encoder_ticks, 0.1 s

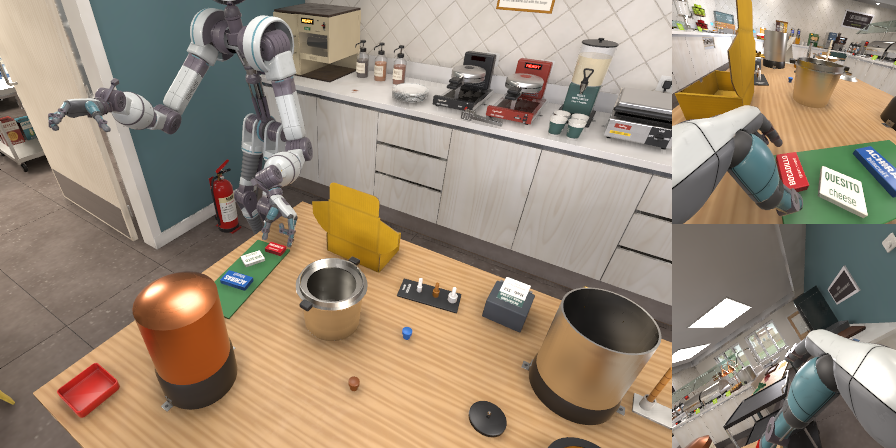R joints 52 4 -29 91 17 -36 72, 866 148 478, 41 87 -27, 88 -31 34, 119, tips 21 -14 152, 30 130 154, 6 130 155. L joints 7 13 29 102 -19 -65 94, 538 683 50, 61 14 -78, 23 -97 0, 58, tips 21 -5 153, 21 -112 155, 9 -54 93. Torso joints 555. Base. Camera 1383 1617 1000, -64 -50 -58, -61 79 0
2641,2093,1718,3080,2240,1642,2868,119,21,-14,152,30,130,154,6,130,155,2131,2200,2378,3205,1834,1312,3120,58,21,-5,153,21,-112,155,9,-54,93,555,0,0,2048

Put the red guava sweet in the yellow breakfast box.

2641,2093,1718,3080,2240,1642,2868,119,21,-14,152,30,130,154,6,130,155,2137,2206,2369,3181,1829,1325,3134,57,21,-4,153,21,-112,155,9,-54,93,555,0,0,2048
